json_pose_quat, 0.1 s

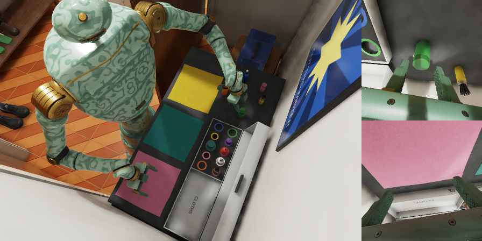R 379 -219 92, 44 18 -88, -38 92 -1, 110. L 464 370 98, 36 3 -93, -10 99 -1, 46. Base. Camera 635 -207 1299, -27 24 -93, 75 66 -5
{"right": {"position": [0.379, -0.219, 0.092], "rotation": [0.240, -0.190, 0.951, 0.045], "gripper": 0.110}, "left": {"position": [0.464, 0.370, 0.098], "rotation": [0.185, -0.050, 0.981, 0.007], "gripper": 0.046}, "base": [0.000, 0.000, 0.000]}

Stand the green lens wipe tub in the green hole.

{"left": {"position": [0.467, 0.369, 0.093], "gripper": 0.062}}
